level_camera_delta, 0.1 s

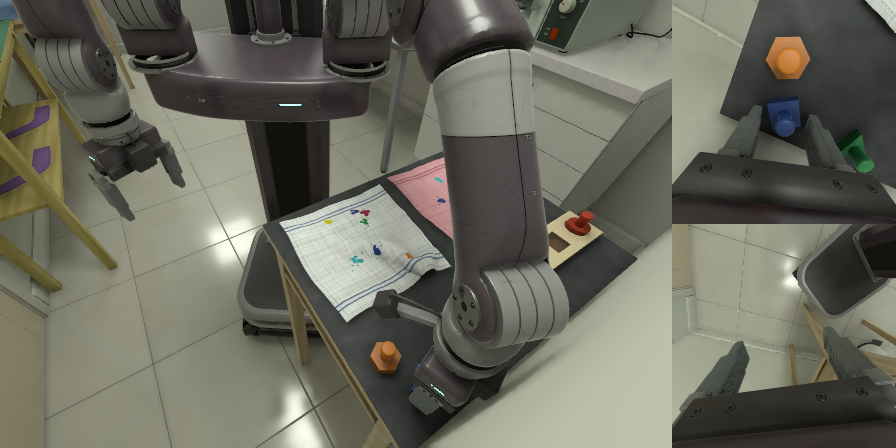R -323 384 412, 0 100 -1, 55 1 84, 94. L 137 443 121, 0 100 1, 65 0 76, 55. Base. Camera 1256, 1 74 67, 100 -2 0

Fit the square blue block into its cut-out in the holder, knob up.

L499500500500500500460 B500500500
